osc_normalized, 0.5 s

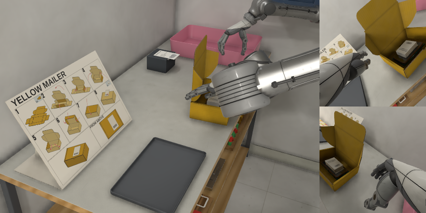R 568 -435 944, -8 21 -97, 96 29 -2, 73, tips 11 7 134, 25 95 136, 7 95 135, -11 96 131. L 527 6 900, 2 0 -100, -98 20 -2, 39, tips 30 -105 101, 29 -155 104, 5 -166 110, -19 -157 105. Base. Camera 354 1014 1512, 31 -80 -52, -93 -37 2

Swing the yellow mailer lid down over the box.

[0.154, 0.099, 0.052, 0.322, 0.154, -0.042, 0.33, 0.010, 0.092, 0.000, 0.000, -0.111, 0.001, 0.000, -0.112, 0.000, 0.000, -0.107, 0.001, 0.000, 0.000, 0.000, 0.000, 0.000, 0.000, 0.23, 0.000, 0.000, 0.000, 0.000, 0.000, 0.000, 0.000, 0.000, 0.000, 0.000, 0.000, 0.000, 0.000, 0.000, 0.000]
